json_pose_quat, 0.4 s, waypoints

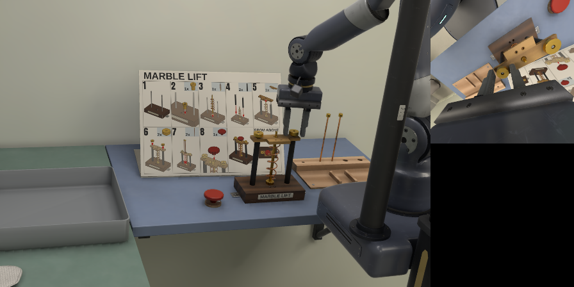R 346 168 184, 0 0 -100, 26 97 0, 34. Base. Camera -1137 889 805, 87 -30 -38, -29 -95 9
{"arm": {"position": [0.346, 0.168, 0.184], "rotation": [0.001, 0.129, 0.992, -0.002], "gripper": 0.034}, "base": [0.000, 0.000, 0.000]}

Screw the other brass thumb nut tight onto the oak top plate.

{"arm": {"position": [0.347, 0.169, 0.184], "rotation": [0.001, 0.111, 0.994, -0.003], "gripper": 0.019}}
